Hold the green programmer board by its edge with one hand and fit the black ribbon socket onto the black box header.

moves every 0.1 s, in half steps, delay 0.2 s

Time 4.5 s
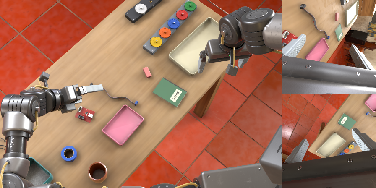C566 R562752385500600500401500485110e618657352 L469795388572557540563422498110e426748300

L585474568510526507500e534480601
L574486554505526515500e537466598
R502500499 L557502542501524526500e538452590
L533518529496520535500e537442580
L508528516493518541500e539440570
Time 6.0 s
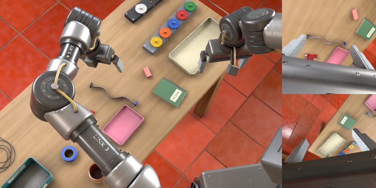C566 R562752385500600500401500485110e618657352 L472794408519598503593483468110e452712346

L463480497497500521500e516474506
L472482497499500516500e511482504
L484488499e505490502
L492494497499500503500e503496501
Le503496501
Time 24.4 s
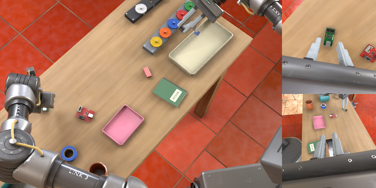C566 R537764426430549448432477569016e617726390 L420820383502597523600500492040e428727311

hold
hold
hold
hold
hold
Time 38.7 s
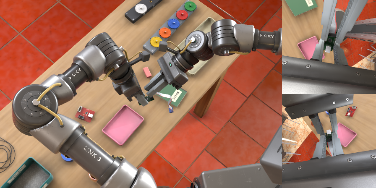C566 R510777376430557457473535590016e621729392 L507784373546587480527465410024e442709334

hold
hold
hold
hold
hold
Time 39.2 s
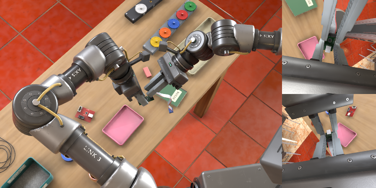C566 R510777376430557457473535590016e621729392 L507784373546587480527465410024e442709334

hold
hold
hold
hold
hold
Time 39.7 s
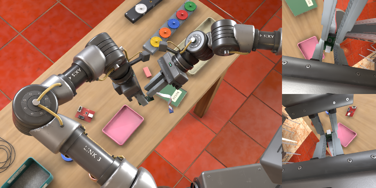C566 R510777376430557457473535590016e621729392 L507784373546587480527465410024e442709334

hold
hold
hold
hold
hold
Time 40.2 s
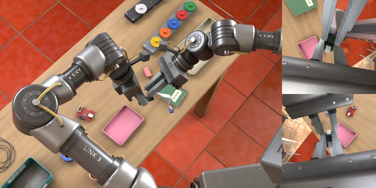C566 R510777376430557457473535590016e621729392 L507784373546587480527465410024e442709334

hold
R502502499
R502504499
R501504497
R501502497
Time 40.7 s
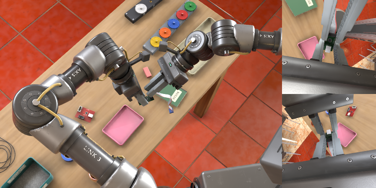C566 R510777376430557457473535590016e621729392 L507784373546587480527465410024e442709334

R501502497
R502504499
R502504499
hold
hold
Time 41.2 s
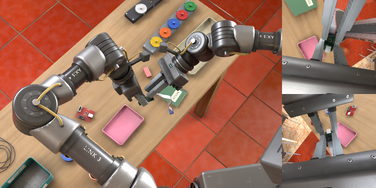C566 R510778376430557457473535590016e621730392 L507784373546587480527465410024e442709334

hold
hold
hold
hold
hold
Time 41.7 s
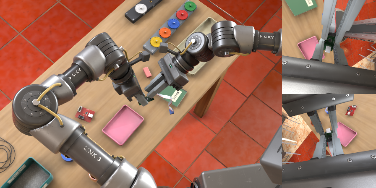C566 R510778376430557457473535590016e621730392 L507784373546587480527465410024e442709334

hold
R501502497
R501506497
hold
hold
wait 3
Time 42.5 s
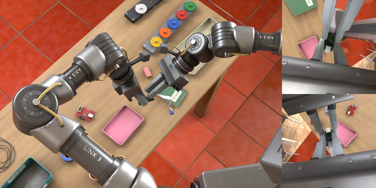C566 R510779376430557457473535590016e622730392 L507784373546587480527465410024e442709334

hold
hold
hold
hold
hold
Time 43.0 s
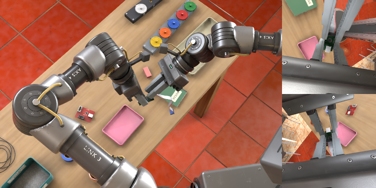C566 R510779376430557457473535590016e622730392 L507784373546587480527465410024e442709334

hold
hold
hold
hold
hold
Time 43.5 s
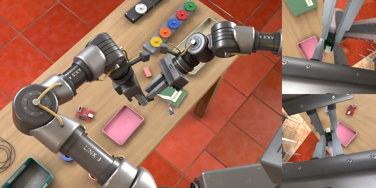C566 R510779376430557457473535590016e622730392 L507784373546587480527465410024e442709334

hold
hold
R500500500500500500518
hold
hold
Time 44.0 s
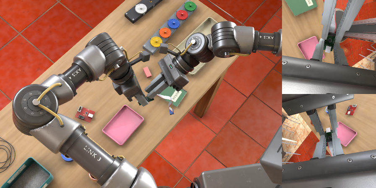C566 R510779376430557457473535590016e622730392 L507784373546587480527465410024e442709334

hold
R503498501497500499508
R509494505492502497500
R512492507481504493500
R513492509466504489500
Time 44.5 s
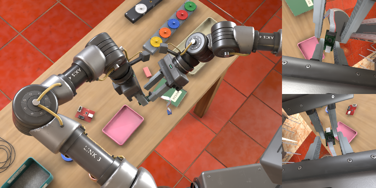C566 R511779376431557456474537589042e622730392 L507784373546587480527465410024e442709334

R511494506455506484500
R507498506449506482500
R504502505449506482500
R504502505449508482500
R505504502449508482500
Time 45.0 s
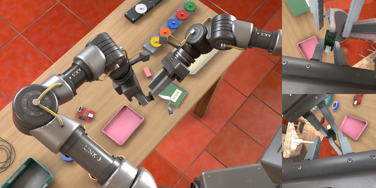C566 R513778378435546440485570570042e619736391 L507784373546587480527465410024e442709334

R503506501450506483500
R502506499449506482500
R499506498449506482500
R501506497449508482500
R500508496449508482500
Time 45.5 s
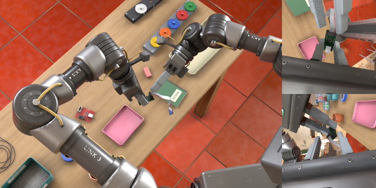C566 R514779378437526427503595532042e613745388 L507784373546587480527465410024e442709334

R500508496452506483500
R497508495450506483500
R496506491452506483500
R494504487455506484500
R491502486463506486500
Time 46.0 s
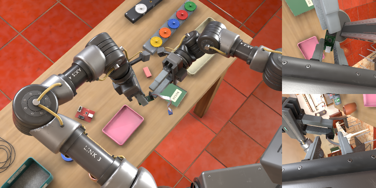C566 R513781377435503424519597488042e609756384 L507784373546587480527465410024e442709334

R489502485
R490500487495500498482
R494498492500500500500
hold
hold
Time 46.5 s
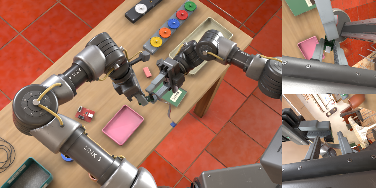C566 R511781374433495426525593472040e608761382 L507784373546587480527465410024e442709334

hold
hold
R500502500500500500474
hold
hold
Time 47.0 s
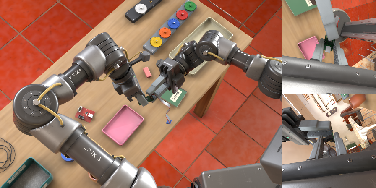C566 R511781374433495426524593471026e608761382 L507784373546587480527465410024e442709334

hold
hold
hold
hold
hold
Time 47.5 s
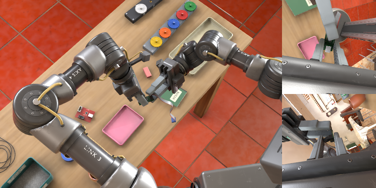C566 R511781374433495426524593471025e608761382 L507784373545587480527465410024e442709334

hold
hold
hold
hold
hold
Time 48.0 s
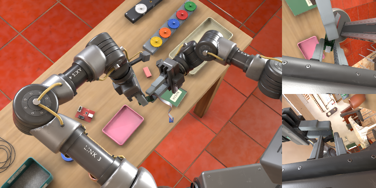C566 R511781374433495426524593471025e608761382 L507784373545587480527465410024e442709334

hold
hold
hold
hold
hold
